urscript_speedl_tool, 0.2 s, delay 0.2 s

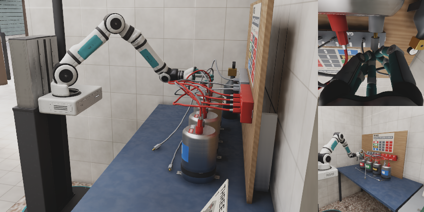R 287 346 1655, 97 1 -24, 15 -79 59, 8, tips 0 -8 149, 21 0 141, 16 12 146, 7 -4 144, -3 6 148. Base. Camera 635, 0 29 96, 100 0 0

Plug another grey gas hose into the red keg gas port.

speedl(in_tool([0.003, -0.001, 0.002, 0.00, 0.00, 0.00]), a=5)
rq_move(186)
set_thumb([0.000, 0.000, 0.000])
set_index([0.000, 0.000, 0.000])
set_middle([0.000, 0.000, 0.000])
set_ring([0.000, 0.000, 0.000])
set_little([0.000, 0.000, 0.000])
set_base([0.000, 0.000, 0.00])
